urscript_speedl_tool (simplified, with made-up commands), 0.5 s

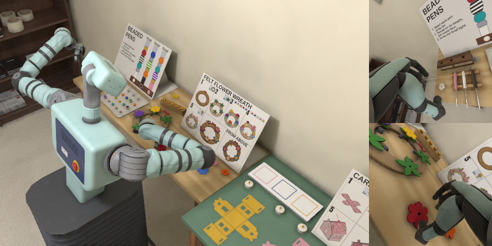R -111 1224 1234, 2 100 3, 56 -3 83, 33, tips 13 8 92, 13 70 92, 5 37 63. L -556 1028 1678, 0 100 0, -23 0 -97, 31, tips 13 -10 91, 13 -69 92, 5 -36 63. Base. Camera 1253, 0 66 75, 100 0 0

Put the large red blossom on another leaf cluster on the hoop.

right: speedl(in_tool([0.002, -0.003, 0.013, 0.00, 0.00, 0.00]), a=5)
right: rq_move(149)
right: set_thumb([0.000, 0.000, 0.000])
right: set_index([0.000, 0.000, 0.000])
right: set_middle([0.000, 0.000, 0.000])
left: speedl(in_tool([0.001, 0.000, -0.001, 0.00, 0.00, 0.00]), a=5)
left: rq_move(158)
left: set_thumb([0.000, 0.000, 0.000])
left: set_index([0.000, 0.000, 0.000])
left: set_middle([0.000, 0.000, 0.000])
set_base([0.000, 0.000, 0.000])
